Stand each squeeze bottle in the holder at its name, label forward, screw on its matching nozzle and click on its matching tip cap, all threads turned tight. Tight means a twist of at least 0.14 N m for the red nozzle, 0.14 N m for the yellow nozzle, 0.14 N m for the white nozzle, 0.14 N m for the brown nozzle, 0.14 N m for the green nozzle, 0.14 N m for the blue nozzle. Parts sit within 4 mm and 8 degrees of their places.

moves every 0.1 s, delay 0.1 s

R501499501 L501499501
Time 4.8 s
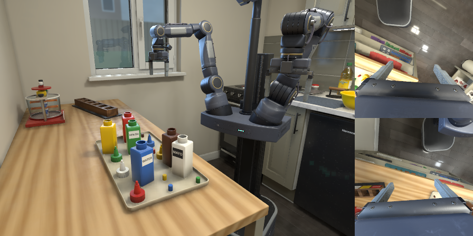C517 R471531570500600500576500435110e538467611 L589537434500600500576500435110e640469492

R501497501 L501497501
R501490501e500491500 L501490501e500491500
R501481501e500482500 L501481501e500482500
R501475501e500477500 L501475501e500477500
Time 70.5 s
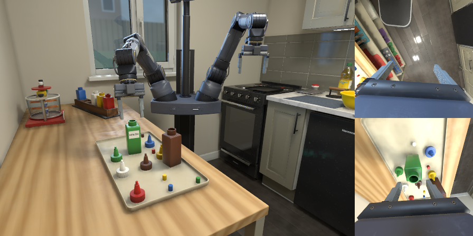C517 R453562454510595471594500534066e443490548 L589524523500600500600500499110e592456601

R499528501
R500520501
R500511501
R500504501
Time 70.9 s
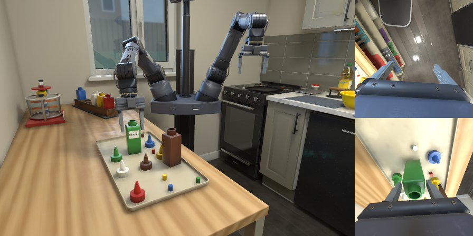C517 R453574454510595471594500535066e442494546 L589524523500600500600500499110e592456601

R500501501
hold
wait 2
R500499502
R499499503
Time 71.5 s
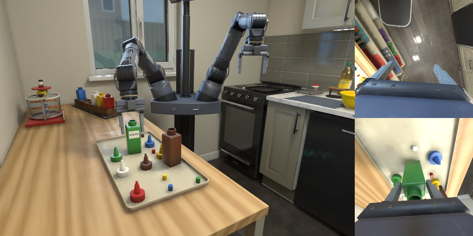C517 R453575454510595471594500535066e442494546 L589524523500600500600500499110e592456601

hold
hold
hold
R500499501499500500482
hold
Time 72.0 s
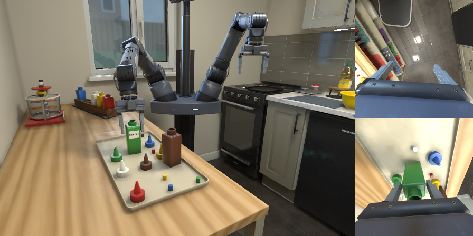C517 R453575455510595471594500535066e441494546 L589524523500600500600500499110e592456601

R499499501500500500500
hold
hold
hold
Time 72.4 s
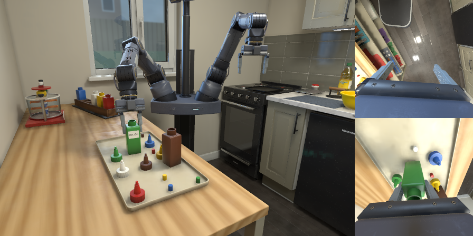C517 R453575455510595471594500535052e441494546 L589524523500600500600500499110e592456601

hold
R500500501500500500495
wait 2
R499493502500501500500
R495487505500503500500
R485480512500509499500
R472479520500517499500
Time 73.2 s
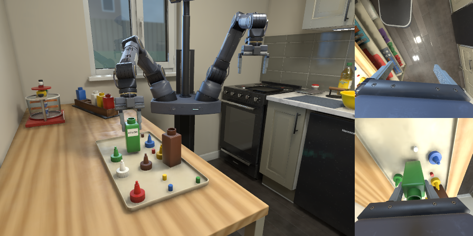C517 R452572456509595471595500532052e441492547 L589524523500600500600500499110e592456601

R457483529500526500500
R447489536500532500500
R442493541500535500500
R440494543500537500500
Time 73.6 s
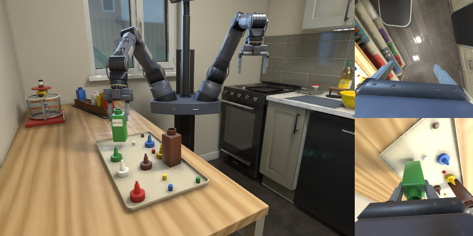C517 R434567468499595469600500494052e438481557 L589524523500600500600500499110e592456601

R442495543501537501500
R443495544501537501500
R446495546500537500500
R446495548500538500500
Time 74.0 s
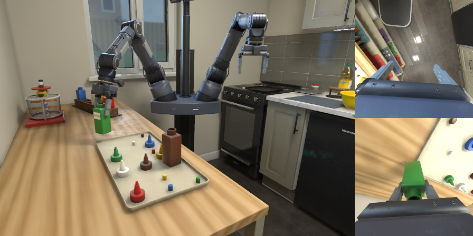C517 R410565486483595474583500445052e437471567 L589524523500600500600500499110e592456601

R449495550500538500500
R449495553501538500500
R452496555500538500500
R453496556500539500500
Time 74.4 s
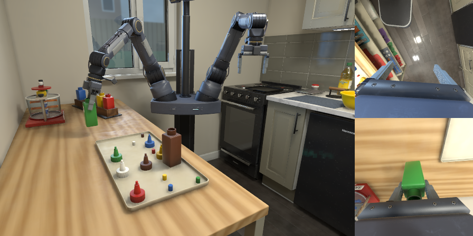C517 R390563507472595486544500410052e437466574 L589524523500600500600500499110e592456601

R455496557500539501500e494496510
R457495559501539500500
R460495560501538500500
R463495560500538500500
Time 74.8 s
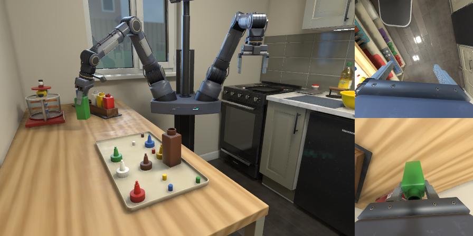C517 R372562531470595503489500401052e434464579 L589524523500600500600500499110e592456601

R465496562500539500500
R467496564500539500500
R470496563501538500500
R471496564501538500500
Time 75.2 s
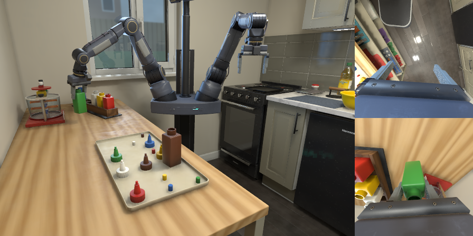C517 R360560553475595517444500417052e431465581 L589524523500600500600500499110e592456601

R472496566500539501500
R475496564500537501500
R477495566500538500500
R480495565500537500500
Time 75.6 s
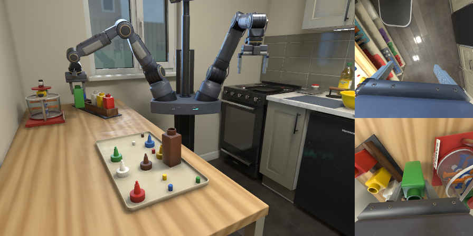C517 R349559580487595528409500459052e424468582 L589524523500600500600500499110e592456601

R482495568500537500500
R484496566500536500500
R485496568501536501500
R487497564501535501500
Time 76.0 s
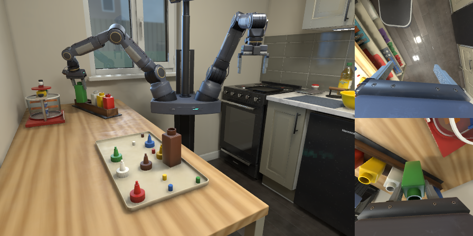C517 R341557610506595530401500517052e412475584 L589524523500600500600500499110e592456601

R488496560500532500500
R490497552500528500500
R492500542500522501500
R494503532500517501500
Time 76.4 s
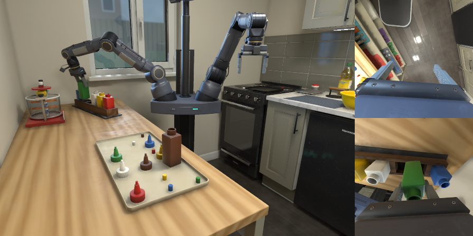C517 R336557633518595526418500558052e399484592 L589524523500600500600500499110e592456600

R497505521500511500500
R499505512500506500500
R500503505
hold
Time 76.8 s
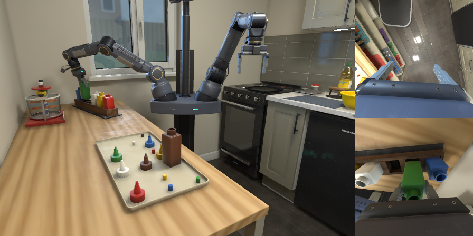C517 R335559641521595523427500569052e393490597 L588524523500600500600500499110e592456600

R501499501500500500500
hold
R501500501
R502504501
R503509501
R502515501
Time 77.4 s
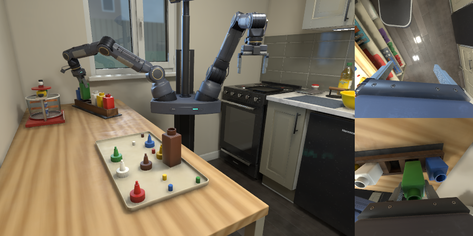C517 R335560641521595523427500569052e393490597 L589524523500600500600500499110e592456600

R502519501
R501524501
R501525501
R501520501
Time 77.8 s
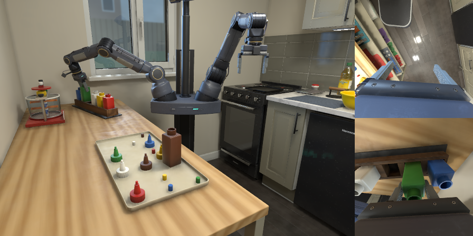C517 R335566641521595523427500569052e392493596 L589524523500600500600500499110e592456600

R501513501
R501505501
hold
hold
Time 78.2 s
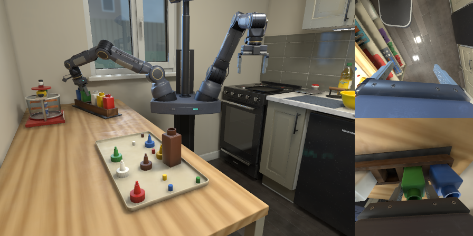C517 R335574641521595523427500569052e390496596 L589524523500600500600500499110e592456600

hold
R501500501500501500514
hold
hold
hold
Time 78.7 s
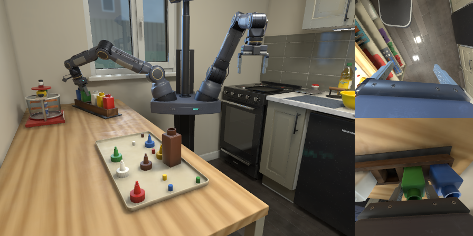C517 R335574641522595522428500569054e390496596 L589524523500600500600500499110e592456600

hold
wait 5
R502499501
hold
hold
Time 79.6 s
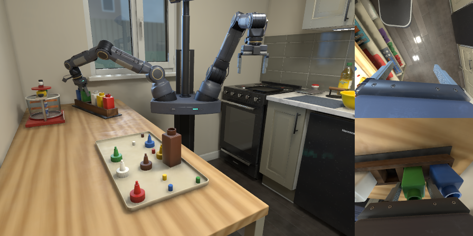C517 R335574641522595522428500569066e390496596 L589524523500600500600500499110e592456600

hold
R501492501
R501483500
R501468500500499500500
R502459497500498500500
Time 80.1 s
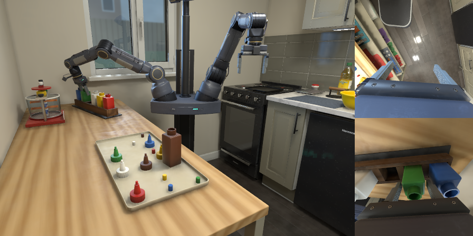C517 R335571641522595523428500569066e391494596 L588524523500600500600500499110e592456600

R504461486499495500500
R507469473500490500500
R511482455500483500500
R514493442500479500500
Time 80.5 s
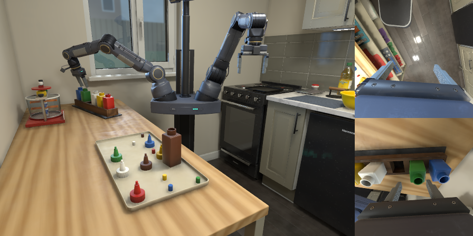C517 R336557635520595524423500564066e397486594 L589524523500600500600500499110e592456600

R515498435499476500500
R515498433498475500500
R517498432498475501500
R518498433497475501500
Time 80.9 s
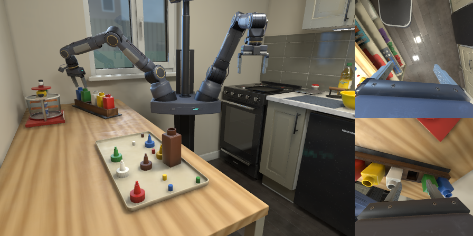C517 R341555610511595528407500536066e409477585 L589524523500600500600500499110e592456600

R521499434497474500500
R523499435496474500500
R527499435496474500500
R530498436495473499500
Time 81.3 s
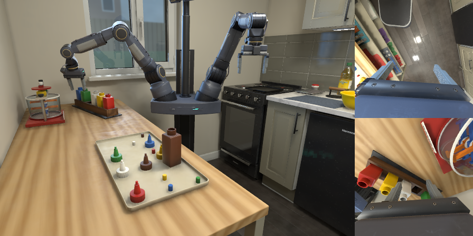C517 R349555582500596526400500500066e421470581 L589524523500600500600500499110e592456601

R533499436495472498500
R534500440496473498500
R538500438496472498500
R540499441495473498500
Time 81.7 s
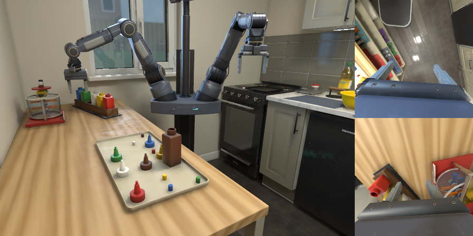C517 R361554555493598519408500461066e429467579 L589524523500600500600500499110e592456601

R542499444495473497500
R545499447496473496500
R548500449497472496500
R552500450497472496500
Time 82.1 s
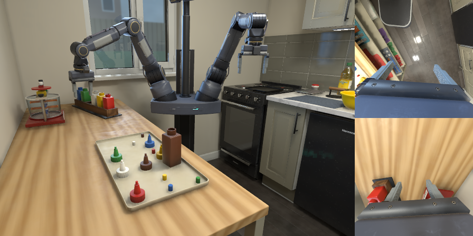C517 R377554531491599510429500429066e434466577 L589524523500600500600500499110e592456601

R553499453497473496500
R554499455498473496500
R557499457498472496500
R558499458499473496500
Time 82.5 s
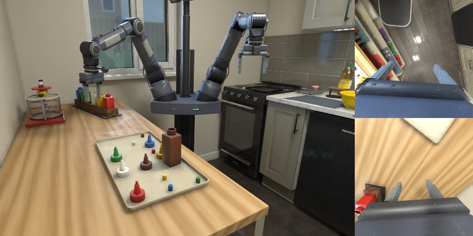C517 R399554510494600503462500407066e439467572 L589524523500600500600500499110e592456601

R559499462499474497500
R561500464500474497500
R562499468500474497500
R563499470500474498500
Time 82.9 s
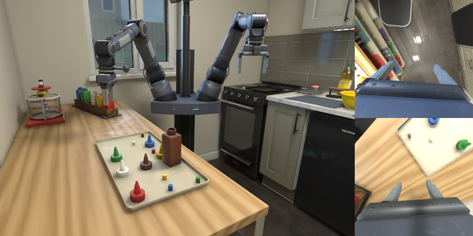C517 R423554493498600501500501400066e445470565 L589524523500600500600500499110e592456601

R564499473499475499500
R565499474500476499500
R561500476500477499500
R553501479500480499500
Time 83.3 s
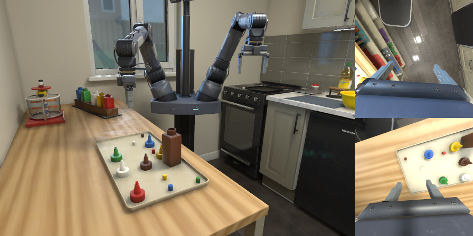C517 R449554481499600500536501407066e454476557 L589524523500600500600500499110e592456601

R545502483499483500500
R534504487499487500500
R521506492500491500500
R511507496500495499500
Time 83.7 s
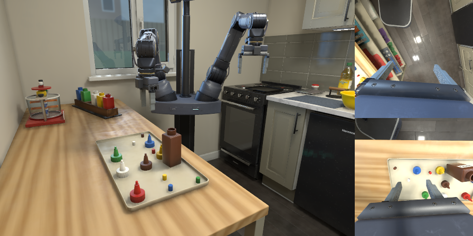C517 R468555472499600500558500418066e463483550 L589524523500600500600500499110e592456601

R503504499
hold
hold
hold
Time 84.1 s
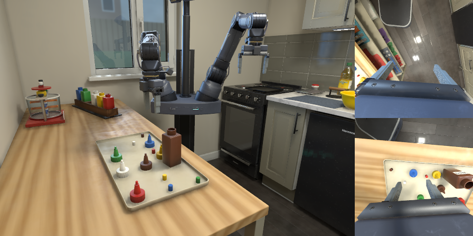C517 R471557471500600500561500421066e464485548 L589524523500600500600500499110e592456601

hold
hold
R498499502
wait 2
R499500501
hold
B501500500
B507504500
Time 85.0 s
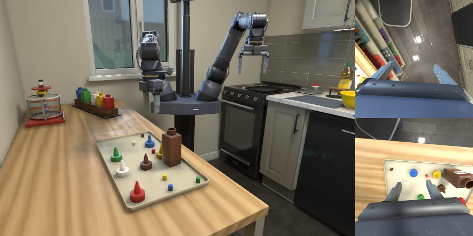C517 R471557471500600500561500421066e464485548 L589524523500600500600500499110e592456601

B519510500
B533518500
B545524500
B552528499
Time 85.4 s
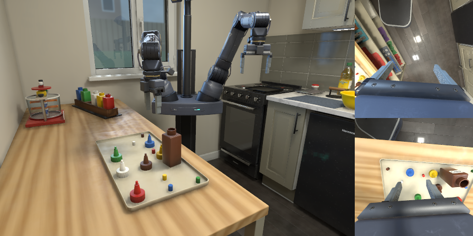C517 R472557467500600500561500421066e467486541 L591524519500600500600500499110e595456594

B553529499
B552529500
B546526500
B536520500
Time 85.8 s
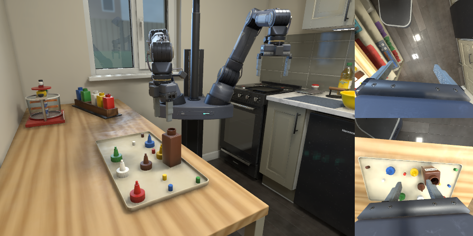C517 R485558443500600500561500421066e478485520 L604524494500600500600500498110e607456572

B524512500
hold
hold
hold
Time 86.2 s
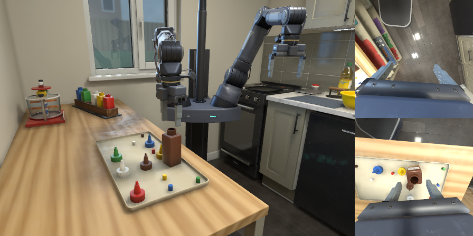C517 R491558431500600500561500421066e484485509 L610524483500600501600500498110e612456562

hold
hold
hold
hold
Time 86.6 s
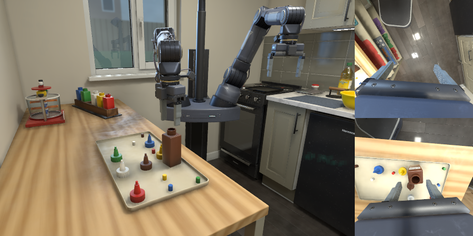C517 R491558432500600500561500421066e484485509 L609524484500600500600500498110e612456562

hold
hold
hold
R500505501
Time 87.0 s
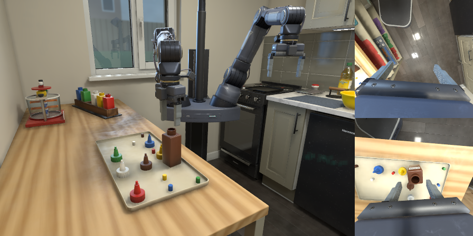C517 R491557432500600500561500421066e484485509 L609524484500600500600500498110e612456562

R501512500
R501523500500499500500
R502531499
R501534500
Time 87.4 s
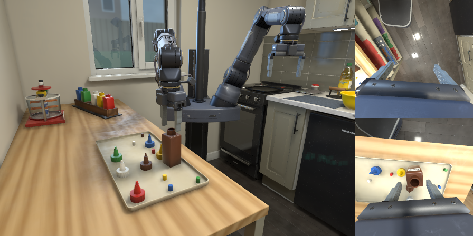C517 R491564432500600500562500421066e484487508 L609524484500600500600500498110e612456562

R501530500
R500520501
R500512501
R500505502
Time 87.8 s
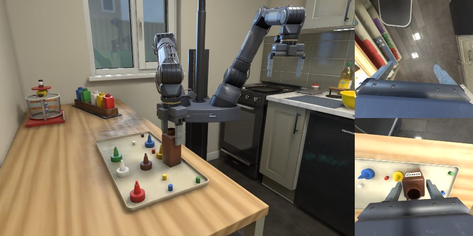C517 R492575431500600500562500421066e485491506 L609524483500600500600500498110e612456562

hold
R499499501
hold
R499499501500500500482
R500499501
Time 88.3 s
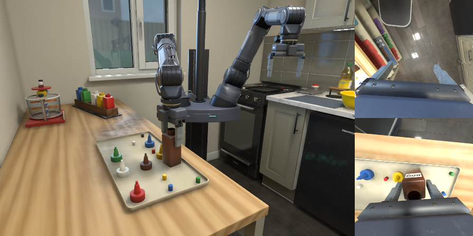C517 R492576431500600500562500421066e484491505 L609524484500600500600500498110e612456562

hold
hold
hold
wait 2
R499499501499500500495
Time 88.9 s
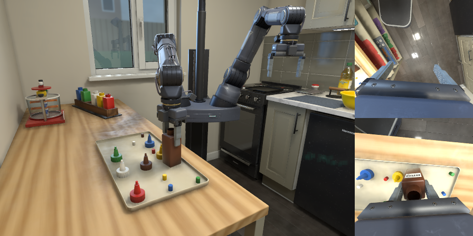C517 R492576431500600500562500421052e485491505 L609524484500600500600500498110e612456562

hold
hold
hold
R500492501
R500483501
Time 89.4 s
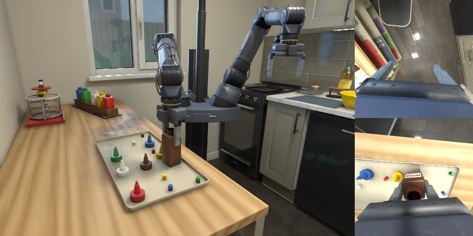C517 R492576431500600500562500421052e485491506 L609524484500600500600500498110e612456562

R498467502500500500500
R494458504
R482459509
R468470516
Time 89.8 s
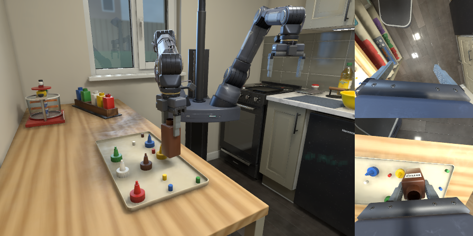C517 R491565432500600500562500421052e484487508 L609524484500600500600500498110e612456562

R451480523500499500500
R441488528
R434491531501499500500
R434492532501499500500
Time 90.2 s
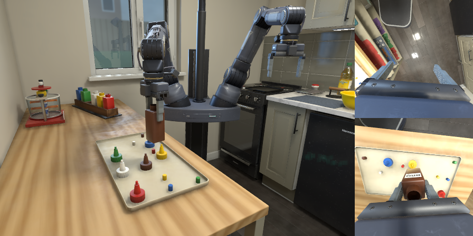C517 R473555440500600499563499422052e474477517 L609524484500600500600500498110e612456562

R436492531500499500500
R436492531500499500500
R436492534500499500500
R438492536
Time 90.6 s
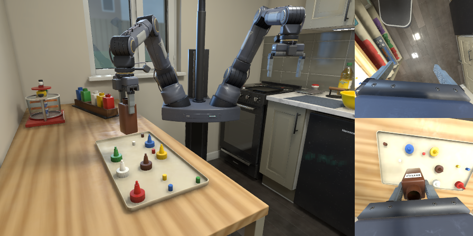C517 R447552453500600500564500423052e462470527 L609524484500600500600500498110e612456562

R440491539500499500500
R443491542
R445492545500499501500
R446492547500499501500
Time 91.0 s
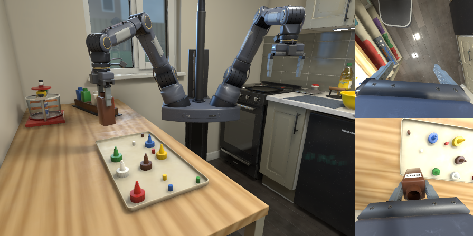C517 R422549469501600500565499424052e452467538 L609524484500600500600500498110e612456562

R447493549501498500500
R449493550
R451493551500499500500
R453492553500499501500
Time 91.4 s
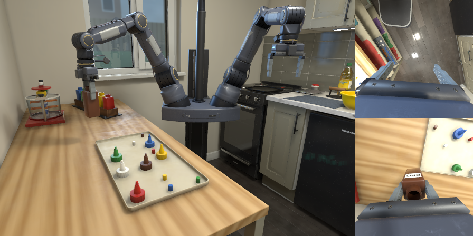C517 R400547489501600500567500425052e446464548 L609524484500600500600500498110e612456561

R455492556
R459492558500499500500
R462492560500499500500
R465492563
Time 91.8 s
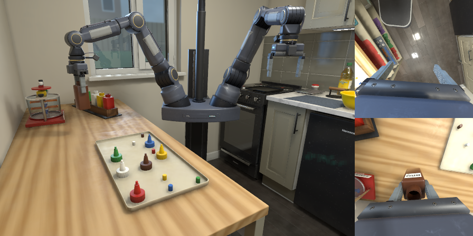C517 R382544512500600500568500426052e443463556 L609524484500600500600500498110e612456561

R468492563500499501500
R468492566500499501500
R470492564501498500500
R472493565
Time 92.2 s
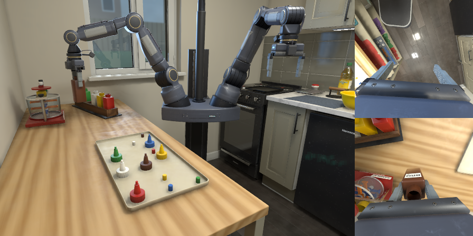C517 R369541538500600499569500427052e441463563 L609524484500600500600500498110e612456561

R474493566500499500500
R477493569500499501500
R481492569
R483493571
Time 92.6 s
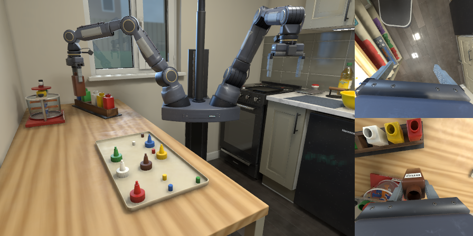C517 R359539562501600500570499428052e435466566 L609524483500600500600500498110e612456561

R485494572500499500500
R487495570
R488496572500499500500
R490499570500499500500
